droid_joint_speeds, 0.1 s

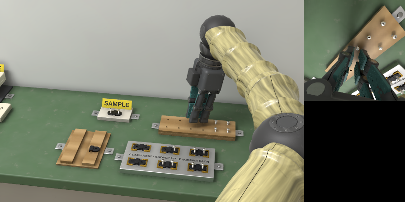R joints 97 15 78 50 -69 -88 -97, 970 -57 845, -12 12 -99, -76 -65 1, 13. Torso joints 496. Camera -6 -358 1533, 77 34 -54, 41 -91 0

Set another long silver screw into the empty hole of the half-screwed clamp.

[-0.01, -0.01, -0.01, -0.01, 0.00, 0.01, 0.00, 0.89, 0.000]
